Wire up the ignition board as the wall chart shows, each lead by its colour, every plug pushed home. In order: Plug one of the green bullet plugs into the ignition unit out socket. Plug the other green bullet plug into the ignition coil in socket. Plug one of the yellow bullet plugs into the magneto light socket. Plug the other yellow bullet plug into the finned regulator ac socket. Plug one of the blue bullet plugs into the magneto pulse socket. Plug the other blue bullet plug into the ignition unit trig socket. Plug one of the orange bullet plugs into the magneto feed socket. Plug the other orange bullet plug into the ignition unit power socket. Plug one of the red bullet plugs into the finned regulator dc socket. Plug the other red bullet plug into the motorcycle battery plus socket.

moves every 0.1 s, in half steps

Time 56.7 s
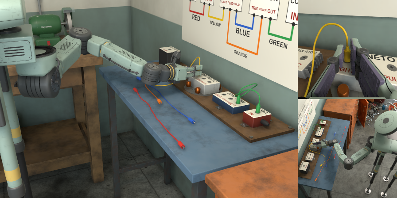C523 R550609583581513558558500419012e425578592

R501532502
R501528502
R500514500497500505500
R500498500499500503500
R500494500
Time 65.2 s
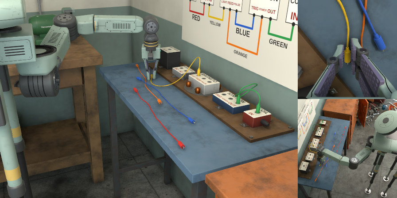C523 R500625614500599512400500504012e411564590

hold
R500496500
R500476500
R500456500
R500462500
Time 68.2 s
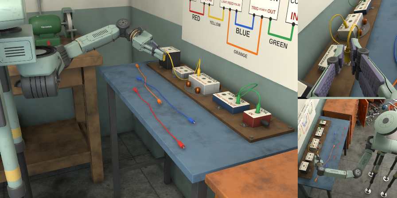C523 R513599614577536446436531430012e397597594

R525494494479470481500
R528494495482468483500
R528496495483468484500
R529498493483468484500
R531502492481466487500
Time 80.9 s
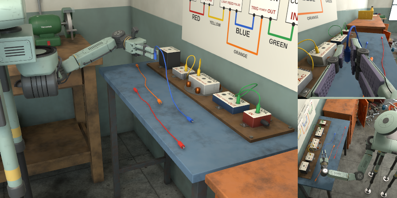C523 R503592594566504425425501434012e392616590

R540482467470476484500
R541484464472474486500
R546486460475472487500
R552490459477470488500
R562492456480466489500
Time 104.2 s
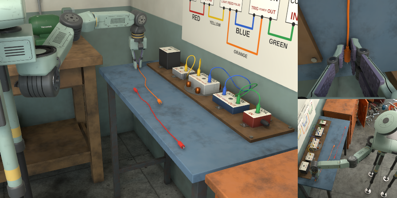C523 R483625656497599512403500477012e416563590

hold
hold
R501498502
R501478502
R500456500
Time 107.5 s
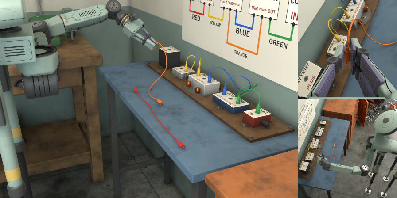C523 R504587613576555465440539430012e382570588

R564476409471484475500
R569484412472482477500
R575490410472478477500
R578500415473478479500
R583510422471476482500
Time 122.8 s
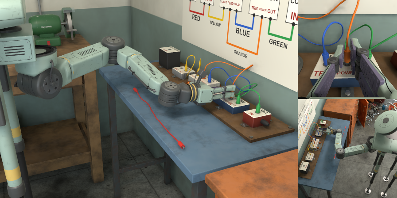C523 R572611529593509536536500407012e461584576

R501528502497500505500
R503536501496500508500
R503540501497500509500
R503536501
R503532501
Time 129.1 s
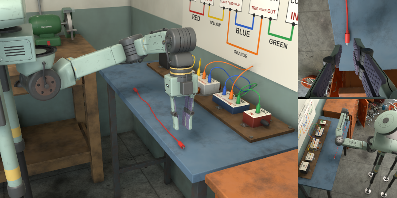C523 R523610464504599489594500534023e483575550

R493546513
R494560514e489528524
R495558510e491528519
R495542506e495524512
R499530503e498518507
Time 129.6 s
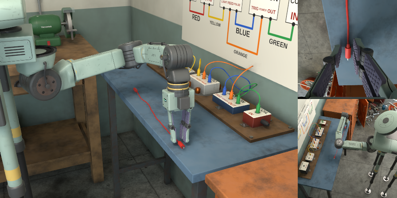C523 R521623467504599489594500534023e482582554

R500518500e499506503
R500510500e499504503
R500504500
hold
R500500500500500500477
hold
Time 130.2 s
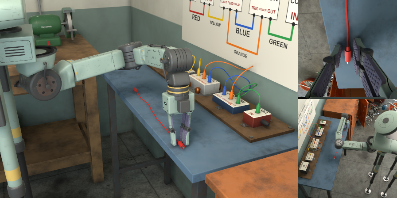C523 R521625467504599489594500534022e482583554

hold
hold
hold
hold
hold
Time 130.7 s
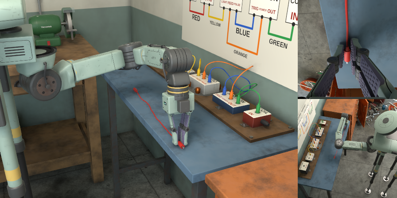C523 R521625467504599489594500534012e482583554

hold
R500496500
R500476500
R500456500
R500464500
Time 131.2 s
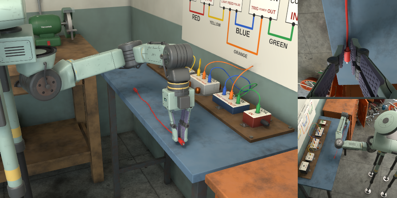C523 R521621467504599489594500534012e482581554

R500484500
hold
hold
R499482517502500485500
R499464536505502469500
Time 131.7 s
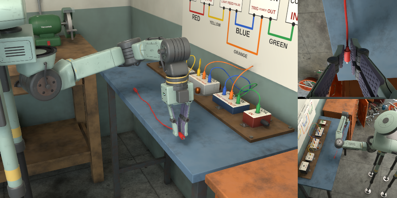C523 R521616469511599489594494533012e481580555

R496454560510508465500e453464552
R497458576518512469500e447460552
R499464590523512474500e445466551
R499466599528512477500e443470547
R499466605532514482500e439468546
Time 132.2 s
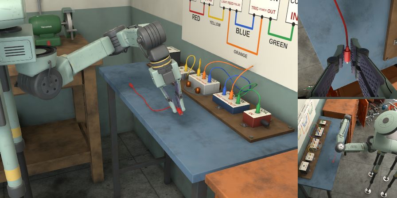C523 R521606491535593504591464519012e467571568

R497470606533514484500e435472546
R497472606531514486500e432480544
R497474610534512487500e429480541
R497474612535512491500e428484539
R498476607535512491500e428484533
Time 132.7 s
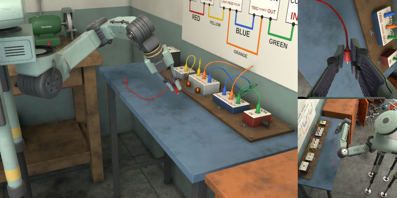C523 R520599519547584525588452496012e450566580

R498478609535510491500e426488531
R498480609536510493500e425490528
R499480611536510495500e424490524
R498482609536508495500
R498484609538508494500
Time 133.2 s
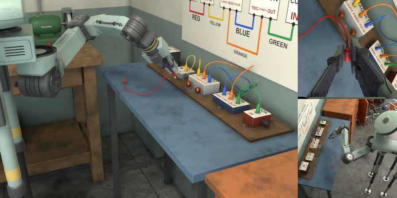C523 R520594548555570546583452472012e430564587

R498486609538508494500
R500488609537508497500e428496510
R503492610537506497500e429496507
R504496608537506497500e437500505
R505500605539506496500e444504503
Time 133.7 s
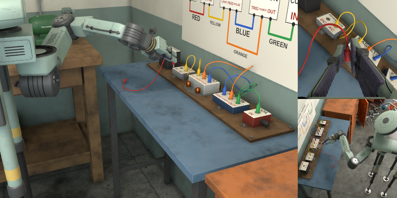C523 R521592576560550562580463452012e412564590

R509502608539508496500
R512506605537508497500
R516514606537508499500
R519522603537510499500
R526532599536514501500
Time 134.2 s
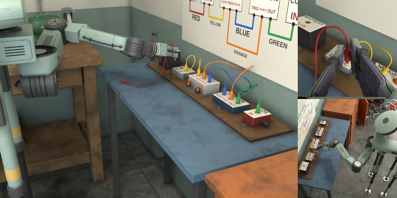C523 R525595603566527570575481437012e401568591

R535542592535516504500
R545556582531520507500
R548560567526522509500
R531542540516516505500e506520505
Re504506501
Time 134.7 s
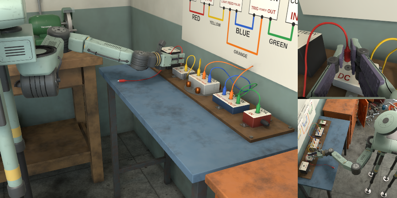C523 R534606620575515564565500424012e401577593

hold
hold
hold
R502500499
hold
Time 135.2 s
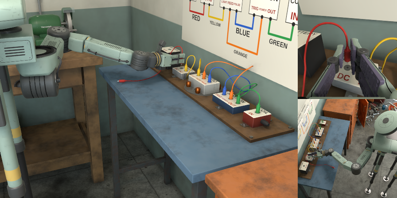C523 R534606620575515564565500424012e401577593

R502500499
hold
hold
hold
R503506501
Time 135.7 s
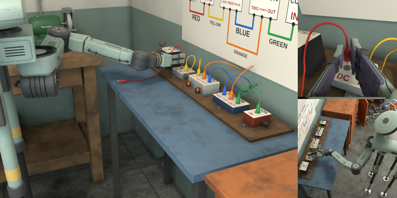C523 R535606620575515564565500424012e401577593

R503512501
R500516500
R500516500
R500518500
R500522500
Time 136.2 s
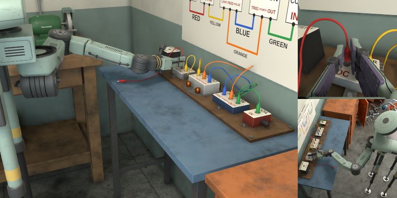C523 R535610620575515564565500424012e402580594

R500524500
R501530502497500503500
R503534501495500506500
R503536503494500506500
R503534503
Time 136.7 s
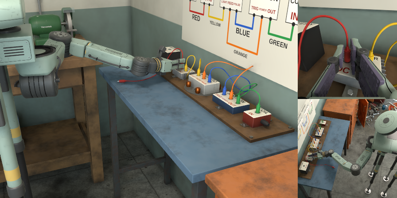C523 R535612620575514564565500424012e402582594

R503532503
R503516501497500503500
R503500501499500503500
R503498501498500501500
hold
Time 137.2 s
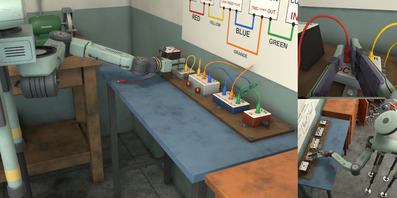C523 R535612620575515564565500424012e402582594

hold
R503498501502500499511
hold
hold
hold
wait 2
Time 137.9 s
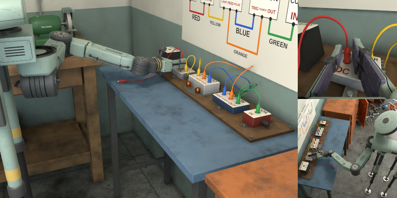C523 R535612620575514565565500424023e402582594

R497498497
R483496486
R469490474499502498500
R453482462504506486500
R438472456508510472500
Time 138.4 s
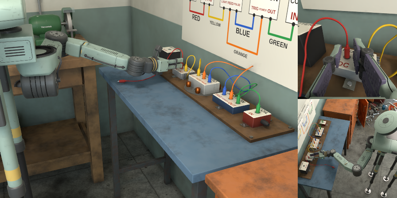C523 R529610615577511563564498423023e396583593

R431470454506516465500
R434466456503520463500
R438466463500522466500
R442468468497526470500
R444470474494530473500
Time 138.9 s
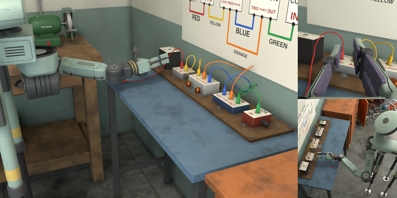C523 R512602605586487549547482413023e370602586

R447472479490532476500
R453474483489534478500
R454476487488534481500
R455478491487536485500
R458478494486538490500
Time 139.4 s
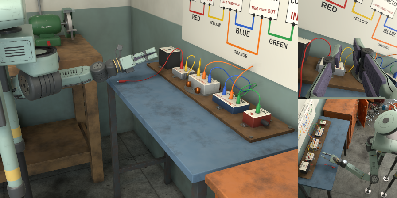C523 R500595600594475525516467407023e355625570

R460482498487538493500
R462484499488538495500
R466486500489538497500
R467486502489540499500
R471488501491538505500
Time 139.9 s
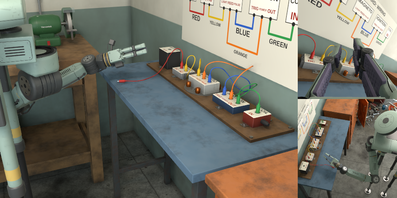C523 R490591600596473495483456412023e356638562

R471488503492538507500
R473490502493538511500
R474494504495540512500
R476496505498538515500
R479498507500536519500
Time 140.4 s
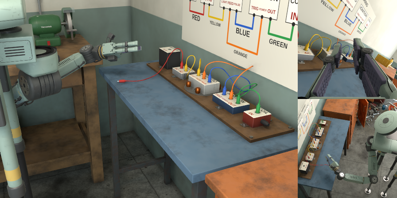C523 R483589602591481464460449424023e359629571

R478498505503534522500
R478500505503532524500
R480504504506530525500
R483506505509528529500
R484508503511526528500
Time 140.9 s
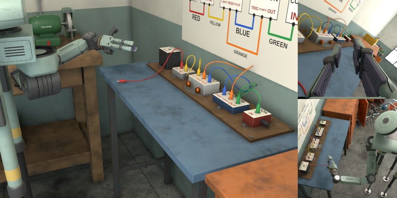C523 R478589603580502440452442434023e364612581

R484508503513524529500e526424530
R484510503514522531500
R486510502516518533500
R486514502518516532500
R488514502520514531500
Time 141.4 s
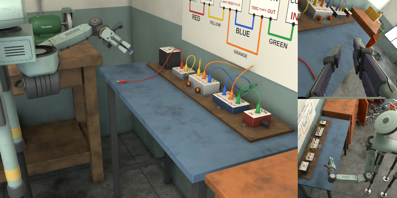C523 R473592604563531429457438435023e371594587

R488514502521512533500
R489514499523510533500
R489516499523508533500
R491518499525506532500
R491518499527504532500
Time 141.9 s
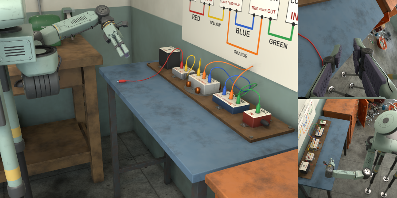C523 R470596604544561434469441426023e376579588

R491518499526502530500e511442495
R493518498526500530500e510440491
R493518498526498530500
R495520497528496529500
R495520497528496529500
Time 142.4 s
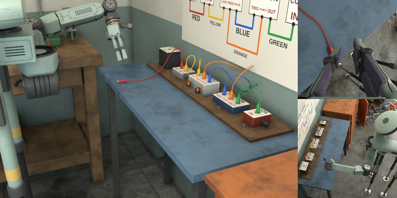C523 R468601604524584451483454413023e378565586

R495520497528494529500
R495518497527492527500
R496520499529490527500e512470492
R497518499529490527500e514484498
R499518498529488525500e516496503
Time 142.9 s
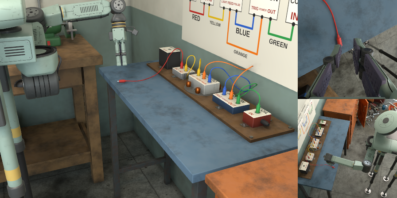C523 R467606603505597475499475403023e381556583

R499518496529486525500e518506509
R501520497528484523500e522508510
R501518497527484521500e524492503
R502512499519490513500
R500502500
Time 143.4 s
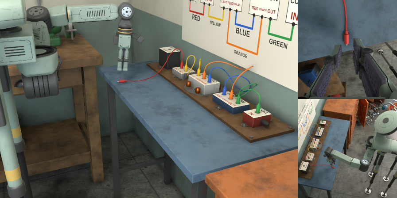C523 R468610603489599498513500401023e386555584

hold
hold
hold
hold
R498502501
hold
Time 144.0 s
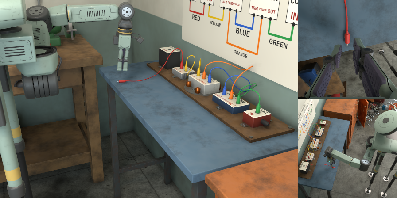C523 R467610603488599499513500401023e386555584

hold
hold
R507522502
R514544504501498502500
R516560503
R511556503500498500500
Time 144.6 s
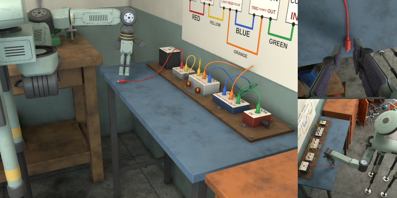C523 R469617603487599499514500401023e388558586

R504544501
R502530499
R502518499500500500500
R500510500
hold
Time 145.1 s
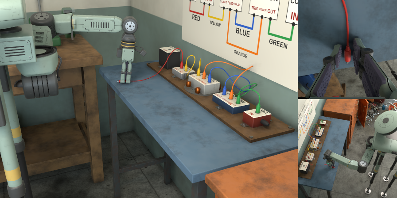C523 R470625604488599498515500401023e389562588

hold
R500500500500500500477
hold
hold
hold
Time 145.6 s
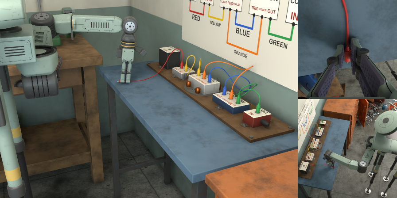C523 R470625604488599498515500401012e389562588

hold
hold
hold
hold
R500496500
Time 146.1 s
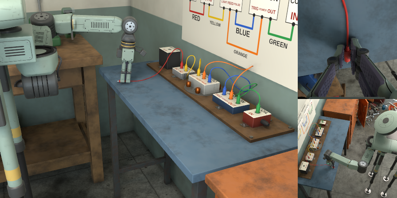C523 R470625604488599498515500401012e389562588

R500476500
R500456500
R500464500
hold
hold
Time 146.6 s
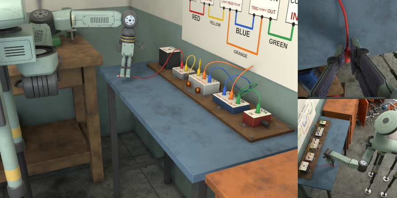C523 R470619603488599498515500401012e389559587

hold
R505474511493500485500
R513450521485498473500
R523436539483496466500
R536440549485496465500
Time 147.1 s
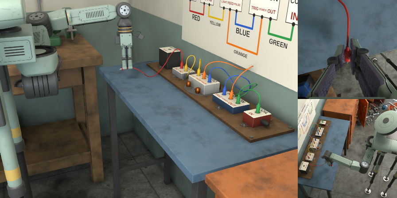C523 R474609609506599489515488402012e385561587

R551442562491496463500
R556444566493496463500
R559448570497494463500
R562454571501492462500
R563460566507492462500
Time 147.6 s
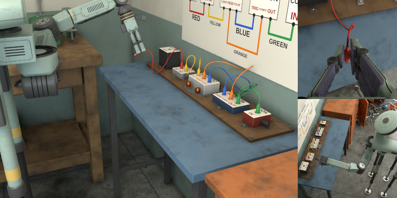C523 R489595626538591485514478403012e391567590

R559464563509492462500
R558468559511490461500
R555474554511490463500
R550478547514490464500
R547482542514490464500
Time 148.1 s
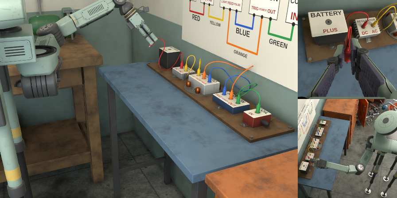C523 R503588640566575497515483403012e394573592

R544486539514490464500
R540490534514490464500
R536494529517490466500
R535496525517490466500
R534502521517490466500
